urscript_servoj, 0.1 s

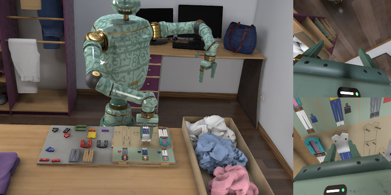R joints 72 40 -90 83 100 -89 -66, 502 -241 67, 0 -1 -100, -67 -74 1, 39. L joints 107 60 -108 105 123 -98 73, 457 327 239, 0 0 -100, 0 100 0, 110. Torso joints 382. Base. Camera 1563 -1374 1042, -62 65 -43, 71 71 6
servoj([1.2653, 0.6909, -1.5672, 1.4541, 1.7433, -1.5475, -1.1472]) # right
rq_move(164) # right
servoj([1.8618, 1.0556, -1.8787, 1.8257, 2.1547, -1.7039, 1.2706]) # left
rq_move(0) # left
set_torso([0.382])
set_base([0.000, 0.000, 0.0000])

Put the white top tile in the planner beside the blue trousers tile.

servoj([1.2588, 0.6855, -1.5667, 1.4434, 1.7372, -1.5407, -1.1539]) # right
rq_move(175) # right
set_base([0.000, 0.000, -0.0002])
